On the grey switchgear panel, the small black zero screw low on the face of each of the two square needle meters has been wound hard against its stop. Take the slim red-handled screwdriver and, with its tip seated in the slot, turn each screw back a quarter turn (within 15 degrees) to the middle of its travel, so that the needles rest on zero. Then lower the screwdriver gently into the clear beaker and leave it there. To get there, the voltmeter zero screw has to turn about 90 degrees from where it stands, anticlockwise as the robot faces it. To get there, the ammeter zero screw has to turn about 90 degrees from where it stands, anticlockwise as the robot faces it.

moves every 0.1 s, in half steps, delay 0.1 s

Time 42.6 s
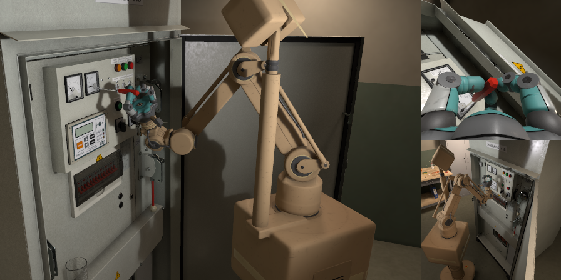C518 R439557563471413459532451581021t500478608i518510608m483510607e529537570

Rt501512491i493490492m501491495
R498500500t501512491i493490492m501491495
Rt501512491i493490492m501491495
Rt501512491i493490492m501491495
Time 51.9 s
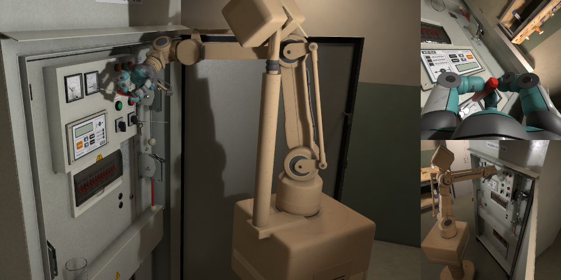C518 R437560561456559432493423437021t500478607i518510608m484510608e564523564

R500500498498500500500t501512491i493490491m500491495
R506500497494500501500t501512491i493490491m500491495
R514498495486498503500t501511491i493490491m501491495
R520496494478496506500t501511491i493490491m501491495
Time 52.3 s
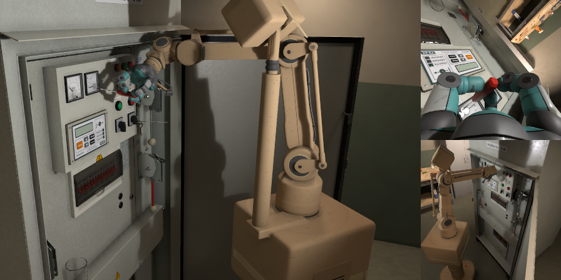C518 R437560561456558431493421439021t500478607i518510608m483510607e564522564

R519496492473496509500t501511491i493490491m501491495
R512496483471496511500t501511491i493490491m501491495
R509498469471494515500t501511491i493490491m501491495
R508498453466490521500t501511491i493490491m501491495
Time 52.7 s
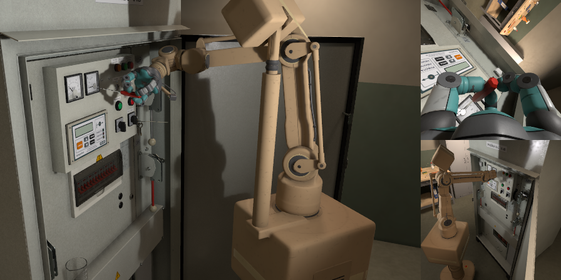C518 R441559557455538419501410457021t500478607i518510607m483510607e566522564

R509496445458490526500t501511491i493490491m501491495
R503496449454492526500t501511491i493490491m501491495
R496496456452494525500t501511491i493490491m501491495
R488496463450496523500t501511491i493490491m501491495
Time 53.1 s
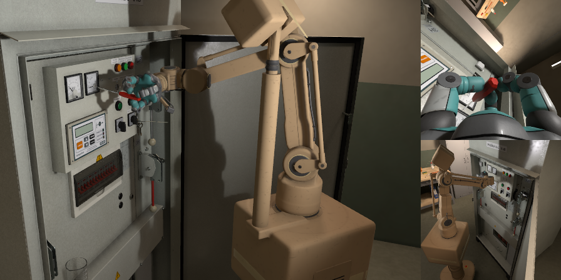C518 R442559548456508411519403482021t500478607i518510607m483510607e564523564

R485496469448498519500t501511491i493490491m501491495
R483496473447498515500t501511491i493490491m501491495
R482496478447498513500t501511491i493490491m501491495
R480498482447496509500t501511491i493490491m501491495
